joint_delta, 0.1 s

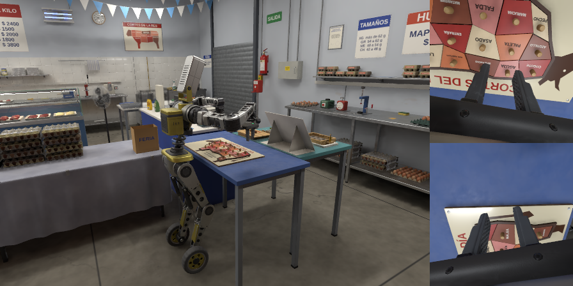R joints 85 85 -74 122 -84 100 116, 333 -359 175, 0 0 -100, -98 -20 0, 34. L joints 94 27 -86 117 -84 94 -95, 343 53 166, 0 0 -100, 9 100 0, 34. Torso joints 429. Base. Camera -660 -1717 629, 46 85 -27, 88 -48 -2

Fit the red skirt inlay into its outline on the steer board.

done
